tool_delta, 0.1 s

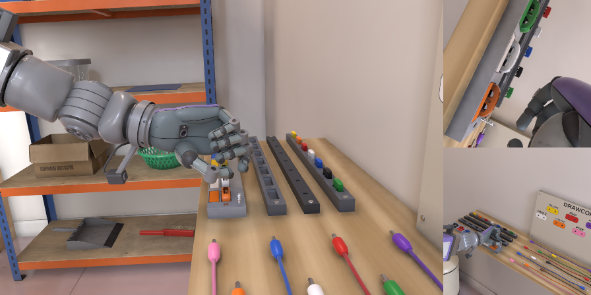R 17 153 411, 62 32 -72, 76 -1 65, 0, tips 17 34 104, 18 62 105, 6 36 87, -9 31 78, -18 32 70. Base. Camera 212, -1 28 96, 100 5 0

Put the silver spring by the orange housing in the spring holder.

R502497503507517510501t500500500i500500500m500500500r500500499l500500501 B500500500
